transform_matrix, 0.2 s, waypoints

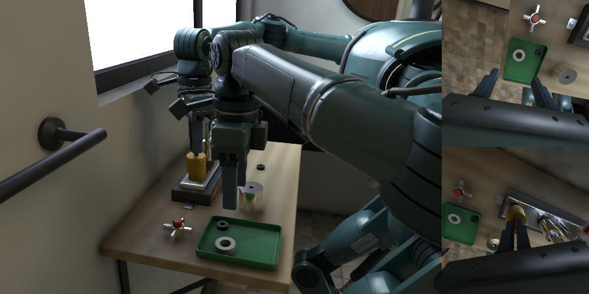R 444 144 121, -1 0 -100, 59 -81 -1, 7. L 320 314 129, -1 0 -100, 1 -100 0, 64. Base. Camera 229 762 392, 23 -89 -38, -97 -26 1
right matrix: 0.811 0.585 -0.007 0.444 0.585 -0.811 0.003 0.144 -0.004 -0.006 -1.000 0.121; gripper: 0.007
left matrix: 1.000 0.007 -0.011 0.320 0.007 -1.000 0.004 0.314 -0.011 -0.004 -1.000 0.129; gripper: 0.064
base: 0.000 0.000 0.000

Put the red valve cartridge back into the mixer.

right matrix: 0.816 0.578 -0.009 0.443 0.578 -0.816 0.003 0.147 -0.005 -0.008 -1.000 0.121; gripper: 0.000
left matrix: 1.000 0.016 -0.016 0.321 0.016 -1.000 0.000 0.313 -0.016 0.000 -1.000 0.130
